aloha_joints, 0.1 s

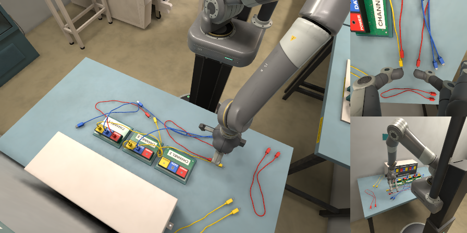R joints -63 48 -44 122 -101 -44 -17, 463 205 93, 1 7 -100, -100 5 0, 22, tips 0 -24 158, 30 125 156, 0 22 160, -30 123 159. Torso joints 902. Base. Camera 778 136 839, -44 -20 -87, -43 90 1
[-1.103, 0.839, -0.774, 2.131, -1.757, -0.769, -0.295, 0.14, 0.000, -0.024, 0.158, 0.030, 0.125, 0.156, 0.000, 0.022, 0.160, -0.030, 0.123, 0.159, 0.902, 0.000, 0.000, 0.000]

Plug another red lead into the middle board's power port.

[-1.115, 0.802, -0.750, 2.185, -1.713, -0.740, -0.316, 0.15, 0.000, -0.024, 0.158, 0.030, 0.125, 0.156, 0.000, 0.022, 0.161, -0.030, 0.125, 0.157, 0.902, 0.000, 0.000, 0.000]
